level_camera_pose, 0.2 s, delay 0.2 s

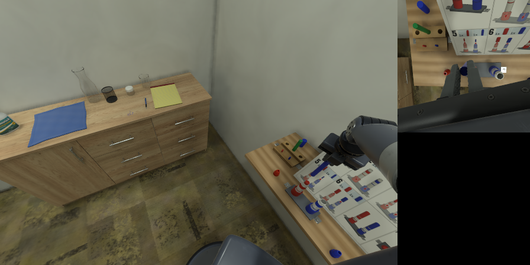R 464 496 304, 27 93 23, 64 1 -77, 15. Base. Camera 732, 0 75 66, 100 0 0
R616624326527593523564501423015 B500500500

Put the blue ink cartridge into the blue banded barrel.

R615624302529593521559500419000
